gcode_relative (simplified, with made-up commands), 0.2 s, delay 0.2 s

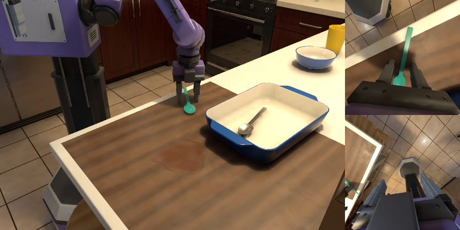R 416 80 1190, 0 0 -100, 0 -100 0, 94. L 277 543 933, 0 0 -100, -16 99 0, 44. Camera 1085 581 1398, -83 -9 -55, -10 99 -1

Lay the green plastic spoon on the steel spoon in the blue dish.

T2 G91 G1 X0.2 Y0.3 Z0.6 A0.0 B0.0 C0.0 S6.8
